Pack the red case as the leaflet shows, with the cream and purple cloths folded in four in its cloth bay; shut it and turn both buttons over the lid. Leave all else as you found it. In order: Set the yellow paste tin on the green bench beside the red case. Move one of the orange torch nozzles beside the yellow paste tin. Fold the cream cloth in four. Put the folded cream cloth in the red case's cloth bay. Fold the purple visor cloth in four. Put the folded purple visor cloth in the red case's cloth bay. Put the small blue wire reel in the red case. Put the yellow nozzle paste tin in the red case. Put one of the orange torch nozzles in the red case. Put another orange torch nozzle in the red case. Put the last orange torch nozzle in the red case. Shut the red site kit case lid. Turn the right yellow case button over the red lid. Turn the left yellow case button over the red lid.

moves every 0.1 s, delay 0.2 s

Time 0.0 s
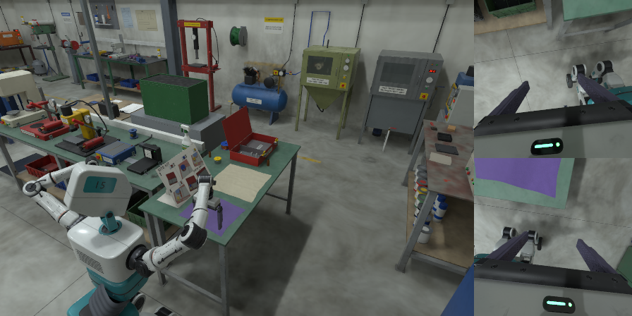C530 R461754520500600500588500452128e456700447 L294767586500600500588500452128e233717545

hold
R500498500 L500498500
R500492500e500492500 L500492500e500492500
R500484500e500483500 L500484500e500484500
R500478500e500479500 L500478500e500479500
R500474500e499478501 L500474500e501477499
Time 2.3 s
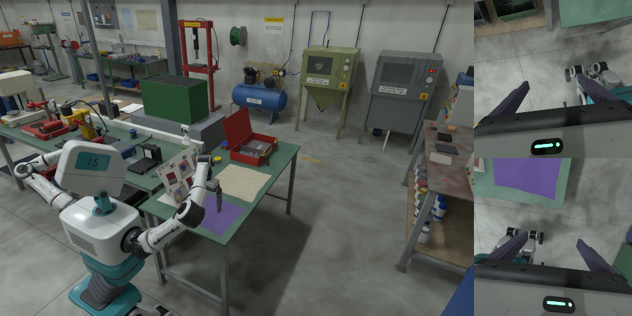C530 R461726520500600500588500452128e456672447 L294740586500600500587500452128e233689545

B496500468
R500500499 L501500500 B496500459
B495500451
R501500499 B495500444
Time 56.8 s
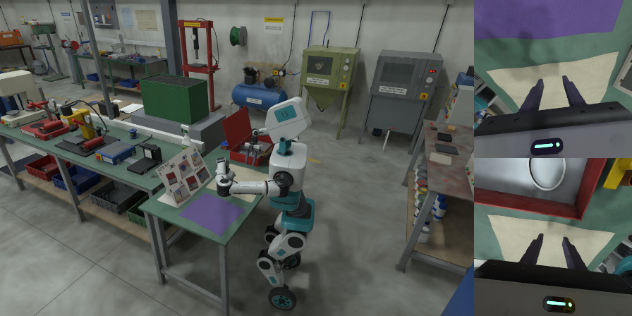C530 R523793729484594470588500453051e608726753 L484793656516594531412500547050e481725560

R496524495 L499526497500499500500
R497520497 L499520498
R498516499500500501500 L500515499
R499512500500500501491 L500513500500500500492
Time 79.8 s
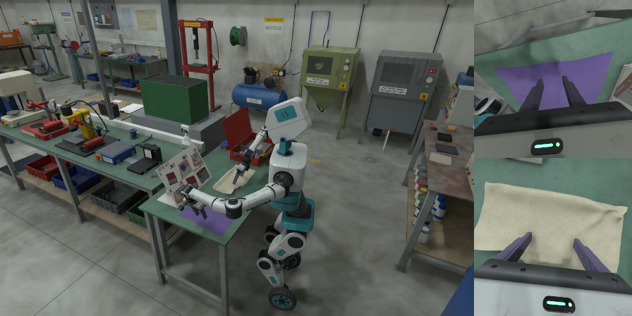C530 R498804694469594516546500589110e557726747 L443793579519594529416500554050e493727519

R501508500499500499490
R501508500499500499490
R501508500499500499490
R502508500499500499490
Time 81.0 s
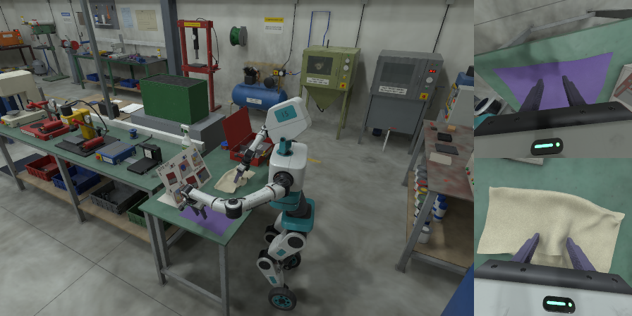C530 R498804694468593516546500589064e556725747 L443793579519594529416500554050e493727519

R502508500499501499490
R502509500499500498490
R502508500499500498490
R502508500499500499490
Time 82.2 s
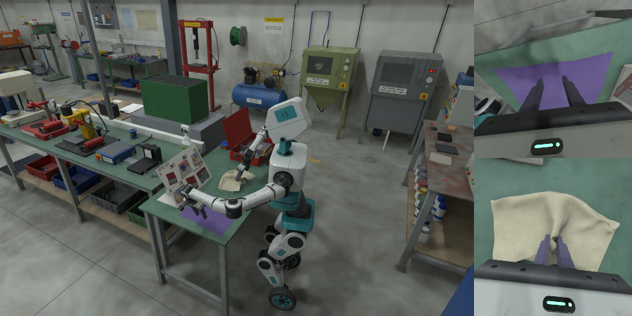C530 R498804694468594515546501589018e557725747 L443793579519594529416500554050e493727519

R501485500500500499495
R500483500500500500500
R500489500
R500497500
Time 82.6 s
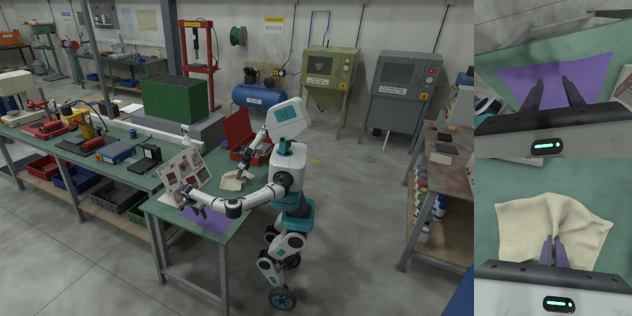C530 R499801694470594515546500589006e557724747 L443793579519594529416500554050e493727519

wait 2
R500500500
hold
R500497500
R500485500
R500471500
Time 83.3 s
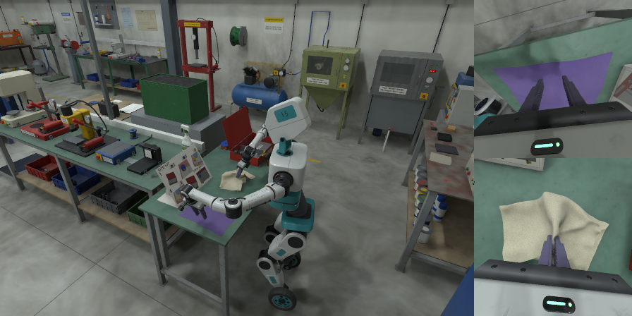C530 R499798694469594515546501589006e557722747 L443793579519594529416500554050e493727519

R500460500501500500500
R500454500
R500453500
R500453502e504476497
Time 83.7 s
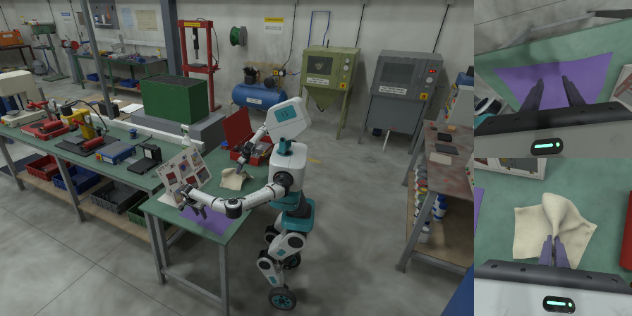C530 R499787694469594516546500589006e559718747 L443793579519594529416500554050e493727519

R501454506500502500500
R502455512500505500500
R504460522500508501500
R506464530499510502500
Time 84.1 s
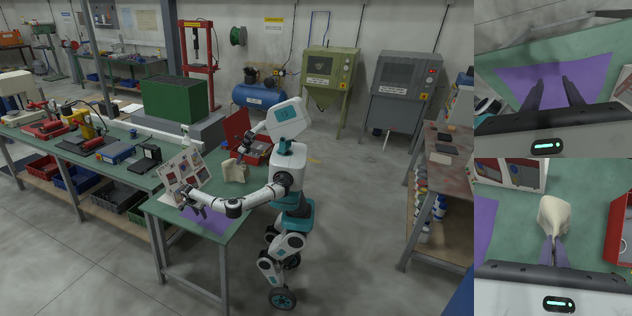C530 R499763696469594516548500588006e562707747 L443793579519594529416500554050e493727519

R507468535499512502500
R507472538500514503500
R508476541500515503500
R509479543500515503500
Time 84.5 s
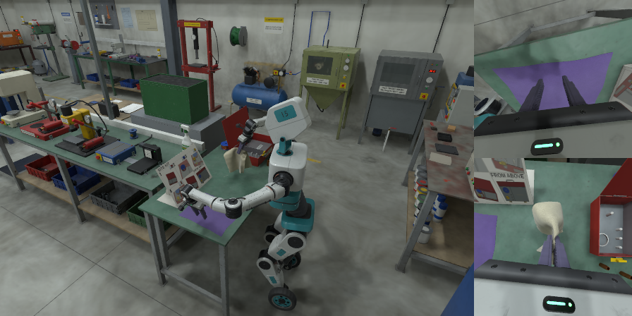C530 R501749707470593519559503581006e570705749 L443793579519594529416500554050e493727519

R509483545500516503500
R509488546500517503500e523504505
R510493547500517503500
R510496547500517503500
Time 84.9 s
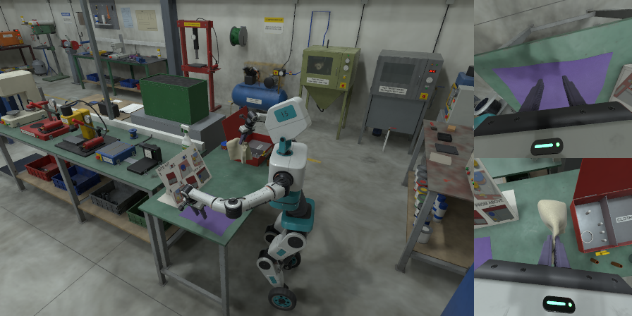C530 R505740725470592525576507565006e580707752 L443793579519594529416500554050e493727519

R510498548500517503500
R510499548500517503500
R510500547500517503500
R510500547500517503500
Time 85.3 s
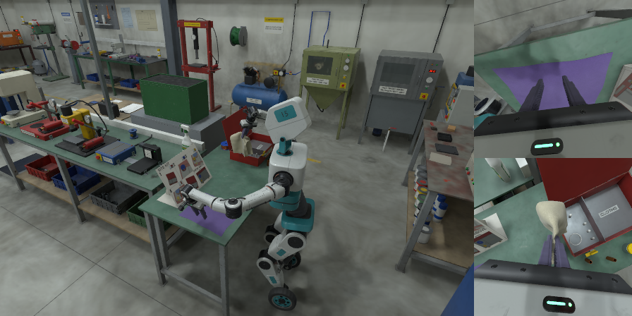C530 R510738746474591531589511544006e588711753 L443793579519594529416500554050e493727519

R511500548500517504500
R511499548500517504500
R510499547500517503500
R510500547500517503500
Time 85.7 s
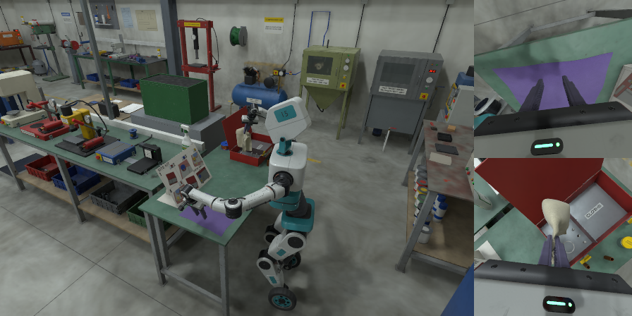C530 R515738767478590536597516519006e594714754 L443793579519594529416500554050e493727519

R510500547500517503500
R511499547501517504500
R510499547501516504500e497496500
R510499547500517503500e494494499
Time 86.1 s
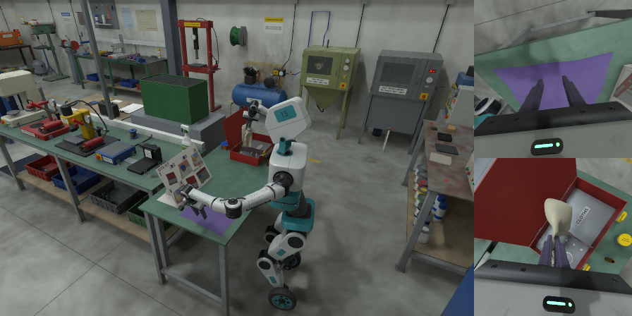C530 R520738791484590540597521491006e595716754 L443793579519594529416500554050e493727519

R510499547500517503500e489492499
R510499546501517504500
R510499546501517504500
R509499545500516503500
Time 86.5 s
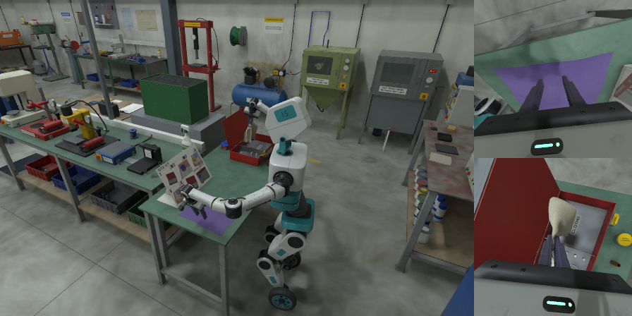C530 R525738809490590542592524469006e592713754 L443793579519594529416500554050e493727519

R507499539500514503500 L500500500
R505499530501510502500
R503498517502506501500
hold
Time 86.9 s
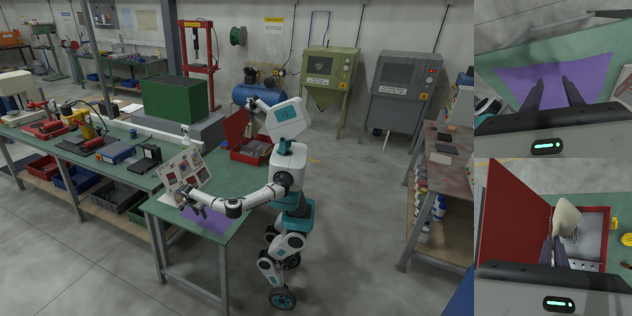C530 R529738828496590543581528448006e582709753 L443793579519594529416500554050e493727519

hold
hold
hold
hold
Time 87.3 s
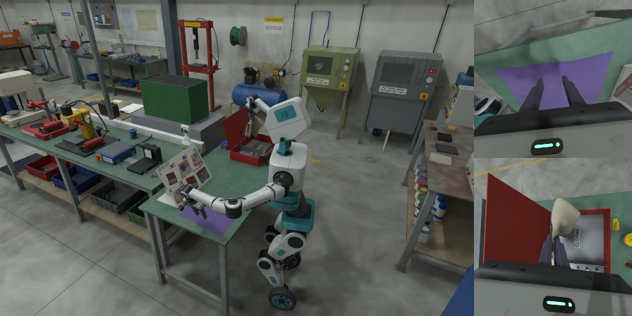C530 R530738832498590544578529444006e579708752 L443793579519594529416500554050e493727519

R499500500
hold
hold
R499499500
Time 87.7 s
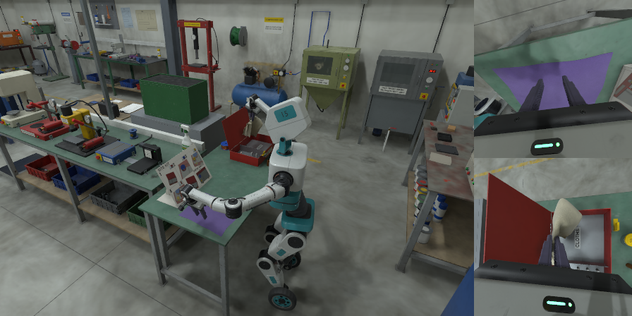C530 R530738832498590544578530444006e579708752 L443793579519594529416500554050e493727519

hold
hold
hold
hold
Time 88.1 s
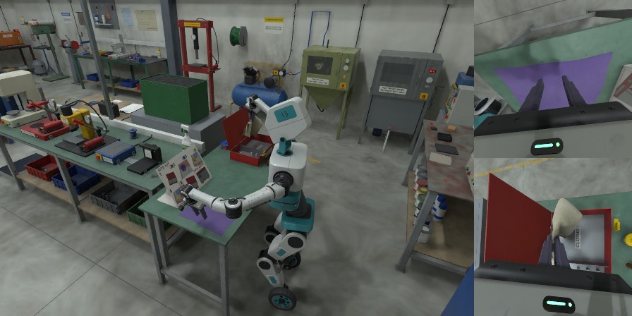C530 R530738832498590544578530444006e579708752 L443793579519594529416500554050e493727519

hold
hold
hold
hold
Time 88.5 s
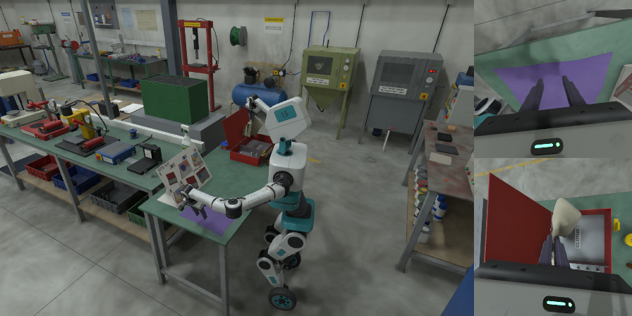C530 R530738832498590544578530445006e579708752 L443793579519594529416500554050e493727519

hold
hold
hold
hold
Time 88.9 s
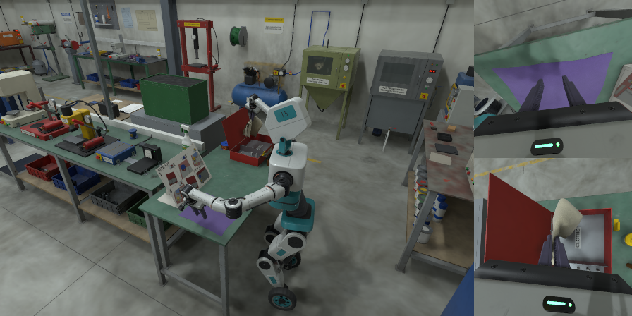C530 R530738832498590544578530445006e579708752 L443793579519594529416500554050e493727519

hold
hold
hold
hold
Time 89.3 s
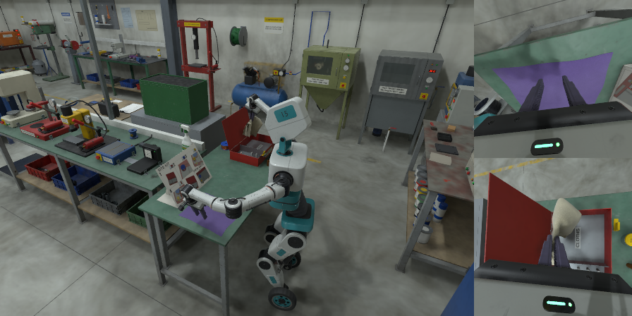C530 R530738832498590544578530445006e579708752 L443793579519594529416500554050e493727519

hold
hold
hold
hold
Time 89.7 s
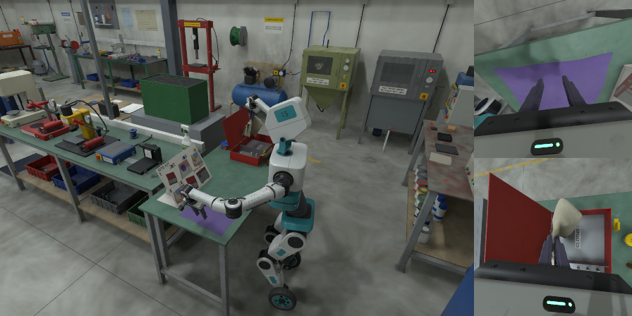C530 R530738832498590544578530445006e579708752 L443793579519594529416500554050e493727519

hold
hold
hold
hold
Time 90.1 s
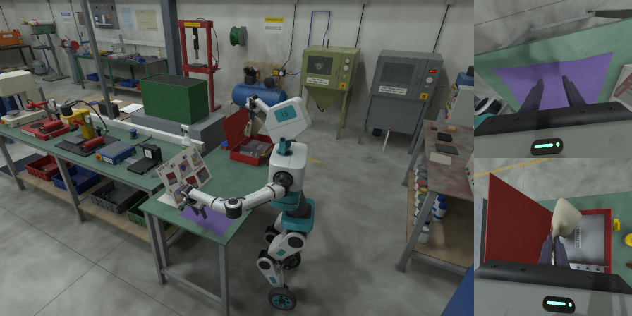C530 R530738832498590544578530445006e579708752 L443793579519594529416500554050e493727519

R498512501500500501500
R496525503
R495531505501500501500
R494530504501500502500
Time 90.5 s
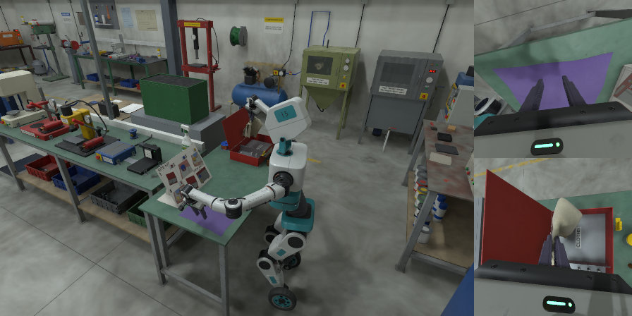C530 R529741832497590544578530445006e579709752 L443793579519594529416500554050e493727519

R494529503501500502500
R495529504501500502500
R496530503501500502500
R498530501501500502500
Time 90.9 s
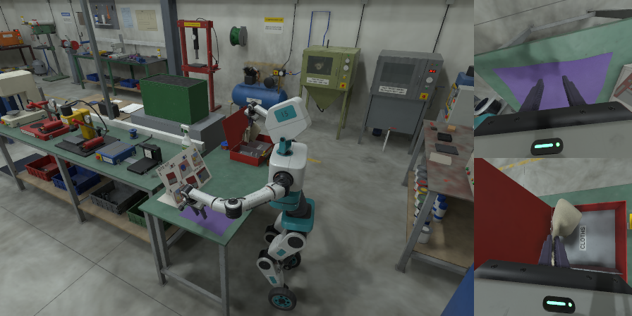C530 R527755834495589546577532445006e583715754 L443793579519594529416500554050e493727519

R503529497501500502500
R508528494501500503500
R513525491501500503500
R516523489501500502500
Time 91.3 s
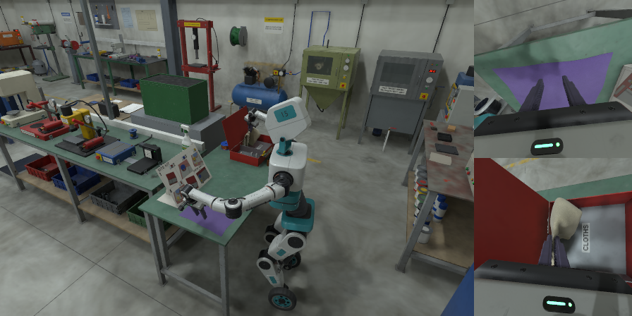C530 R527768834493588547576535446006e588720755 L443793579519594529416500554050e493727519

R518522487501499502500
R519521487
R520520487500500501500
R520520486
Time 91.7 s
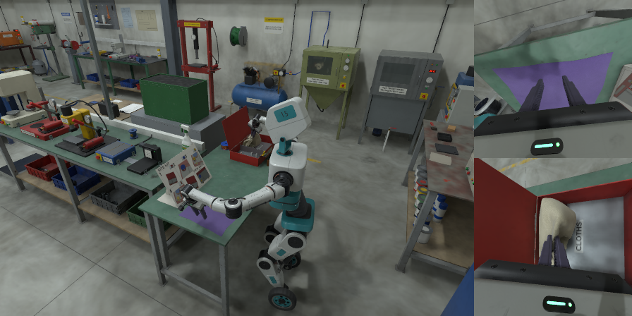C530 R534778829490586550575539447006e602724754 L443793579519594529416500554050e493727519

R520519486
R520519486
R520520486500500501500
R520520486e524505491 Le500500501
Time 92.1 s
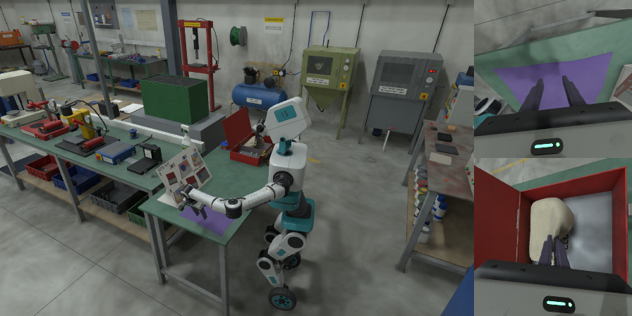C530 R543787823489586550575540447006e614726752 L443793579519594529416500554050e493727519

R520519486e522505490
R519518486e521505490
R519518487e519501491
R517517488500500501534
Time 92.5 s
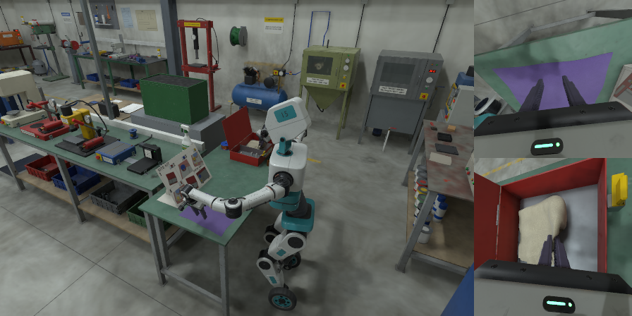C530 R552795817489586550575541447006e624728748 L443793579519594529416500554050e493727519

R511510493
R504504497499500500500
hold
hold
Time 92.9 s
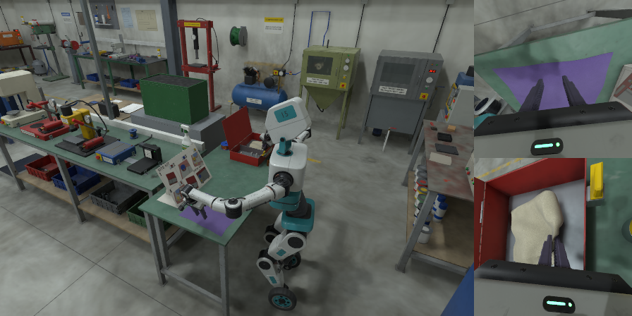C530 R557800812488585551574542448006e631728744 L443793579519594529416500554050e493727519

hold
R504503497
R507494492
R509484486
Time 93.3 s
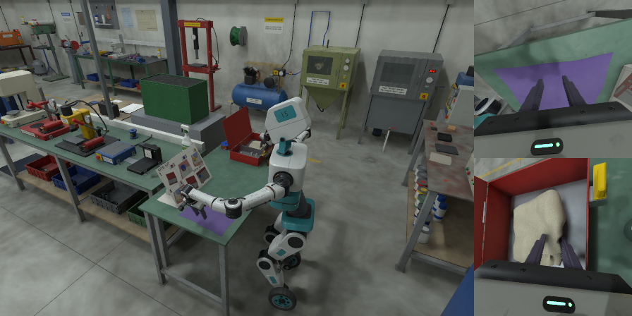C530 R556800813487585551574542448038e630728744 L443793579519594529416500554050e493727519

R508475485
R507471486e512502492
R507464489e510504493
R507458493e507503495
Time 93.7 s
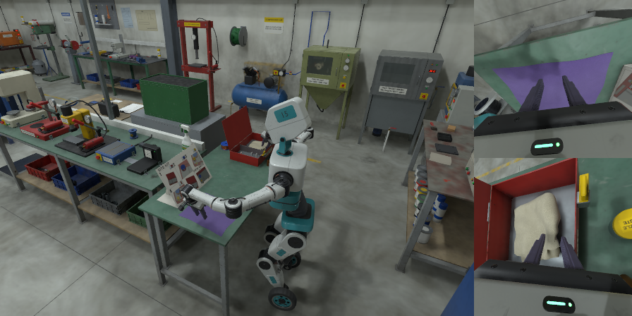C530 R560790806488586550574541447040e636728740 L443793579519594529416500554050e493727519

R506461495
R505469497
R503483499
hold
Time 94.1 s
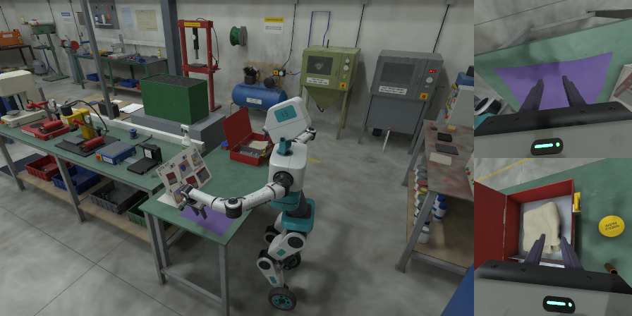C530 R563775804488586550574541447040e638729739 L443793579519594529416500554050e493727519

hold
hold
R493496489499500500510 L501499500
R486492476497500500500 L501499500500500501500
R479494464495499500500e488500508
